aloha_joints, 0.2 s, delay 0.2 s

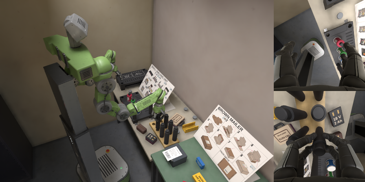R joints 15 -12 44 75 51 -136 -128, 456 -295 894, 0 0 -100, -96 26 0, 12, tips 19 -14 146, 18 14 146, -18 15 146, -18 -14 146. L joints 15 -34 83 65 117 151 -118, 421 288 1000, 0 0 -100, 77 -64 0, 126, tips 18 74 147, 18 -74 147, -18 -74 147, -18 74 147. Torso joints 795. Base. Camera -321 -1036 2022, 48 62 -62, 78 -63 -3
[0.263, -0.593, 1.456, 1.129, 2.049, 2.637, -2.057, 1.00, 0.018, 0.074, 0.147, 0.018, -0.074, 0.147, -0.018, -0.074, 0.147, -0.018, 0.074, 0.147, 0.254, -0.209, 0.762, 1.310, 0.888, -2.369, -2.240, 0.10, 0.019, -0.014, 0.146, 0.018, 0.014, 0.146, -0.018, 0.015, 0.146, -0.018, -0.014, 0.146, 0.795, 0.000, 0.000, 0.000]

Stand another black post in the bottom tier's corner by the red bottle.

[0.264, -0.594, 1.456, 1.130, 2.050, 2.636, -2.057, 1.00, 0.018, 0.074, 0.147, 0.018, -0.074, 0.147, -0.018, -0.074, 0.147, -0.018, 0.074, 0.147, 0.177, -0.247, 0.836, 1.306, 0.934, -2.432, -2.135, 0.00, 0.019, -0.007, 0.143, 0.018, 0.004, 0.142, -0.018, 0.004, 0.142, -0.018, -0.003, 0.142, 0.795, 0.000, 0.000, 0.000]
